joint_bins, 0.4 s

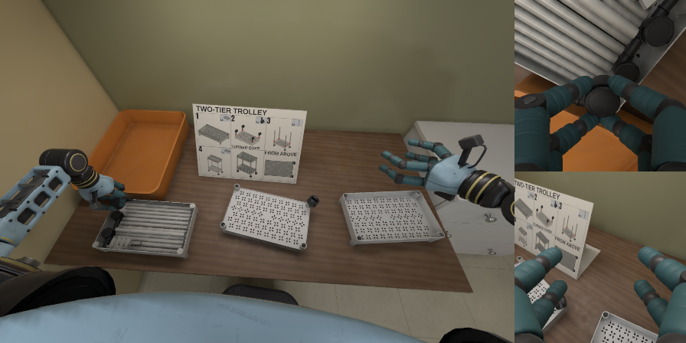R joints -21 38 27 129 79 -56 59, 471 -287 364, 75 52 -41, 57 -82 0, 69, tips 19 -43 131, 19 43 131, -19 43 131, -19 -43 131. L joints -15 57 9 88 58 -82 -62, 353 526 121, -1 0 -100, -57 82 0, 11, tips 20 14 129, 19 -14 130, -19 -7 128, -19 6 128. Torso joints 800. Base. Head 8 56. Camera 122 11 748, 55 8 -83, 14 -99 0

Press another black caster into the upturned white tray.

128 128 128 128 128 128 128 158 128 128 128 128 128 128 128 128 128 128 128 128 113 135 135 173 116 124 143 0 128 127 127 128 128 128 128 127 129 128 128 129 128 128 128 128 128 128
